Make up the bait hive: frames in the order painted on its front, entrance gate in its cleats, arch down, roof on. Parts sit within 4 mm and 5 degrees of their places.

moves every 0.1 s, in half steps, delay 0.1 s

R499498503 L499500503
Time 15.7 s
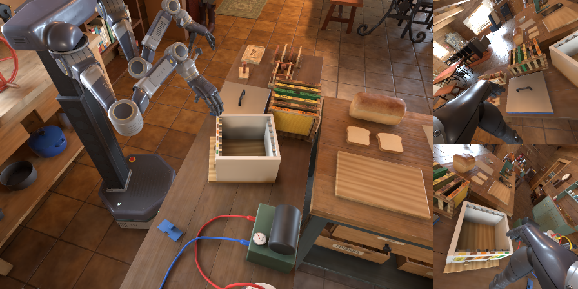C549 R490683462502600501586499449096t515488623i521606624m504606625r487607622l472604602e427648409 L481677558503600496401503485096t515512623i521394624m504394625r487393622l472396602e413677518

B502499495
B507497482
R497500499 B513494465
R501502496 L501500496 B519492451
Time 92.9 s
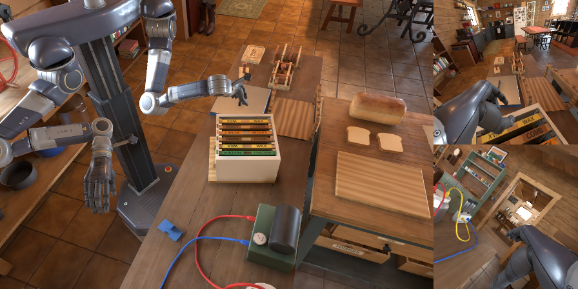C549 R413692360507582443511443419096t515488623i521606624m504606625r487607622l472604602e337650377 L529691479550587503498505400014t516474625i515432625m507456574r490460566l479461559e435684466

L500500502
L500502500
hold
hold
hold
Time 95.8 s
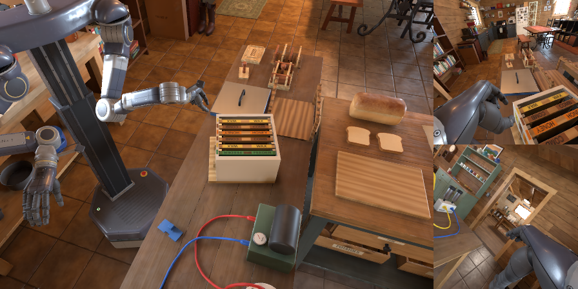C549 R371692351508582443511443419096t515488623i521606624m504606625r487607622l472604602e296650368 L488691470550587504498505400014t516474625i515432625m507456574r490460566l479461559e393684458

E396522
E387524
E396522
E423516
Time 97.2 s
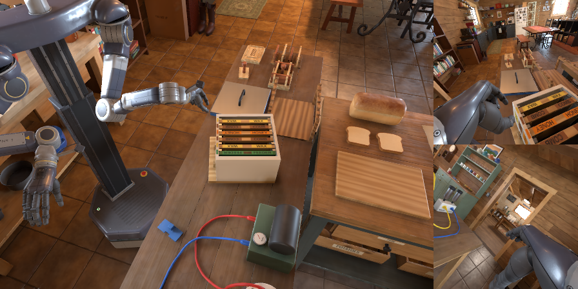C549 R371692351507582443511443419096t515488623i521606624m504606625r487607622l472604602e296650368 L488691468550587502494506400016t515475625i515431626m507456575r490460566l479461559e393684458

L498502432497546499500
L496504421497552499500
L492506416497554499500
L490508416497556499500e481512522
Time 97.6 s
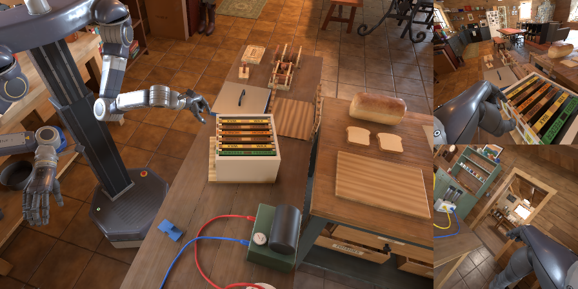C549 R371692351507582443511443419096t515488623i521606624m504606625r487607622l472604602e296650368 L487692452548586484462505408024t515480625i515426625m507456575r490460566l479461559e389687462

L487508415497556499500e484510520
L485512416497556499500e490512521
L482514416497556499500
L477516415496556501500
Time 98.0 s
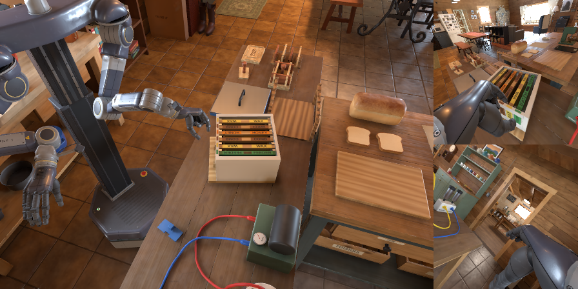C549 R371692351507582443511443419096t515488623i521606624m504606625r487607622l472604602e296650368 L484694432537586465427504432024t515480625i515426625m507456575r490460566l479461559e386689467

L474520414496556501500
L471524416496556501500
L469530417496556501500
L466534417496556501500
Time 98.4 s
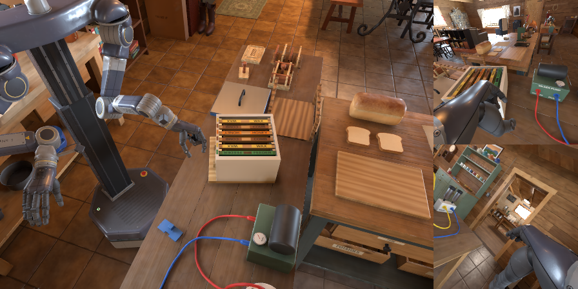C549 R371692351507582443511443419096t515488623i521606624m504606625r487607622l472604602e296650368 L478699411518585450405502469024t515481625i515426625m507456575r490460566l479461559e386692471

L462540417498556501500
L457548418498556501500
L455556417497554502500e517502496
L454568423497552502500e519500492
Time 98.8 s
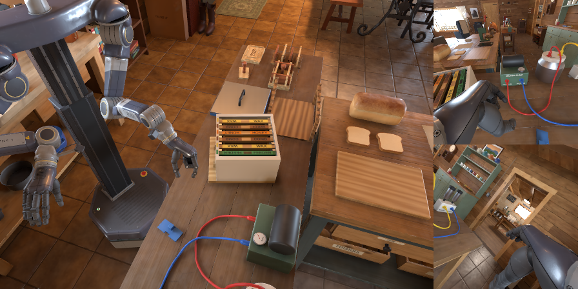C549 R371692351508582443511443419096t515488623i521606624m504606625r487607622l472604602e296650368 L468708392495584446401501512024t515481625i515426625m507456575r490460566l479461559e390694472

L455580429497550502500
L457592439498544501500
L463600452498536501500
L473604467498526501500
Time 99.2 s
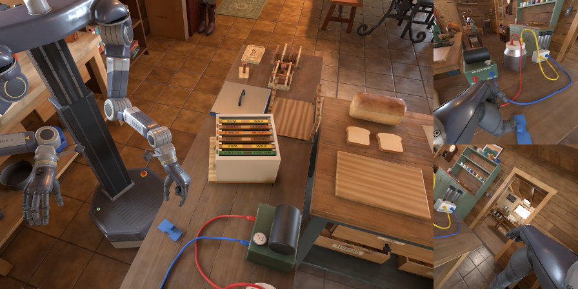C549 R371692351507582443511443419096t515488623i521606624m504606625r487607622l472604602e296650368 L457725375474583451412501547024t515481625i515426625m507456575r490460566l479461559e395694471

L482600481498516501500
L490580492498508501500
L497556499
L499530503500500500500
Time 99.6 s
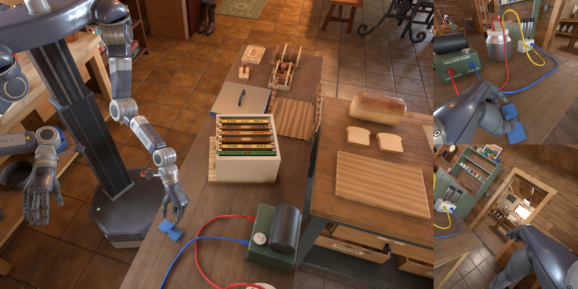C549 R371692351507582443511443419096t515488623i521606624m504606625r487607622l472604602e296650368 L452747370466583455420500560024t515481625i515426625m507456575r490460566l479461559e402694470

hold
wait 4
L501498502
hold
hold
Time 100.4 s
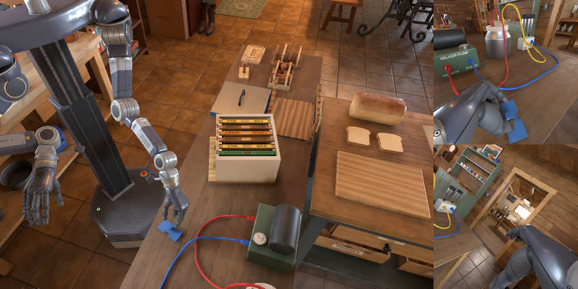C549 R371692351507582443511443419096t515488623i521606624m504606625r487607622l472604602e296650368 L452750370467583455420500560024t515481625i515426625m507456575r490460566l479461559e402694470

L498498501
hold
L499498503
L499508503500502500500t500499500i500501500
L499528503
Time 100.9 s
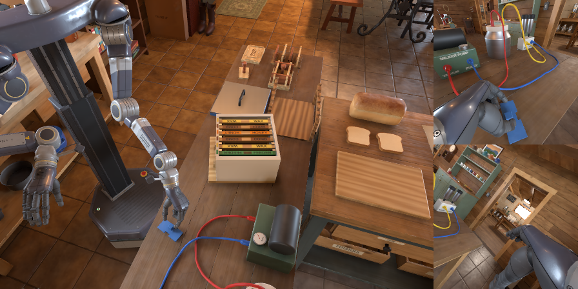C549 R371692351507582443511443419096t515488623i521606624m504606625r487607622l472604602e296650368 L452750369467583455420500560024t515481625i515426625m507456575r490460566l479461559e402694470

L500538500500502500500
L500536500
L499524503
L499510506
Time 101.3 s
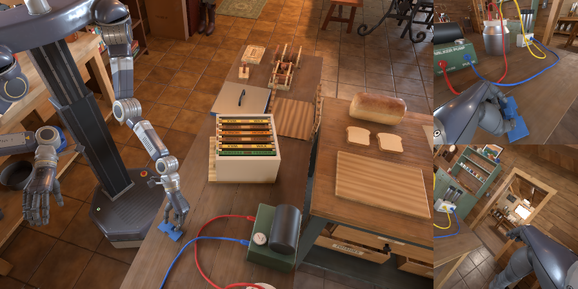C549 R371692351507582443511443419096t515488623i521606624m504606625r487607622l472604602e296650368 L452757369466583456421500561023t516480625i515427625m507456575r490460566l479461559e405693468

hold
L499498503
hold
Lt500495500i500505500
hold
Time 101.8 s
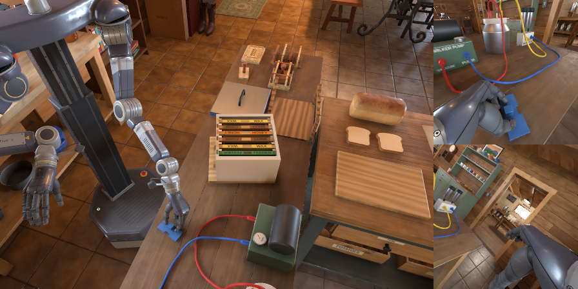C549 R371692351508582443511443419096t515488623i521606624m504606625r487607622l472604602e296650368 L452759369466583456421500561023t516480625i515427625m507456575r490460566l479461559e405693468

Lt500495500i500505500
Lt499495500i499505500
Lt500495500i500505500
Lt499495500i500506500
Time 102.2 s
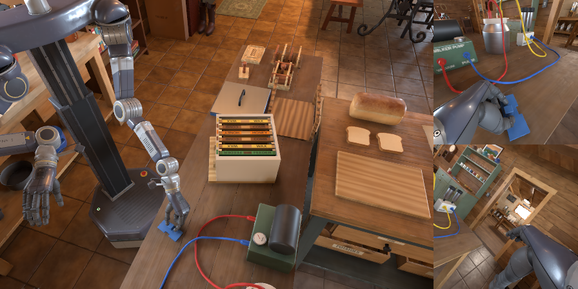C549 R371692351507582443511443419096t515488623i521606624m504606625r487607622l472604602e296650368 L452759369466583456421500561014t516474625i515433626m507456575r490460566l479461559e405693468

Lt500495500i501506500
Lt500495500i501506500
Lt500497500i500502500
Lt500496498i500505498m500500499r500500499
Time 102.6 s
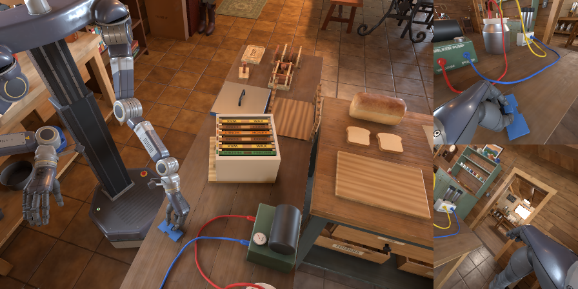C549 R371692351507582443511443419096t515488623i521606624m504606625r487607622l472604602e296650368 L452759369466583456421500561006t515469625i516439626m507456575r490460566l479461559e405693468

Lt501491497i501509497m500500497r500500497l500499498
Ll501500497
L499490503t501490497i502509497m500500497r500500497l501500497
L499474503m500500497r500500497l501499497
L501452504m500500497r500500497l500500498e481500501
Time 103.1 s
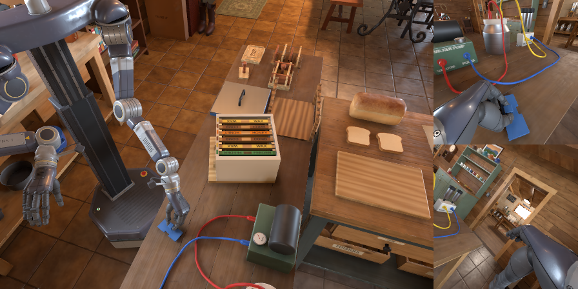C549 R371692351507582443511443419096t515488623i521606624m504606625r487607622l472604602e296650368 L452757369466583455421500561005t515468624i516440625m507456571r490460563l479461556e405693469

L501430509502502496500t501491498m500500497r500500497l500500498
L503422527507506488500m500500497r500500497l500500498
L509432554512512475500
L515452574517518465500m500500497r500499498l500499498
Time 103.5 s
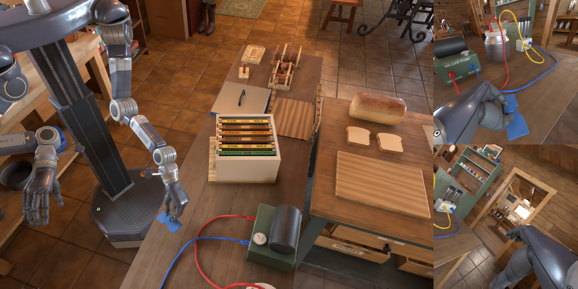C549 R371692351508582443511443419096t515488623i521606624m504606625r487607622l472604602e296650368 L454741375473588461424505565005t515468624i516440625m507456567r490460559l479460553e399696474

L517474580519522461500
L516488583519522461500m500500497r500499498
L515492584520520461500
L514492582520520461500m500499498r499499499l500499499
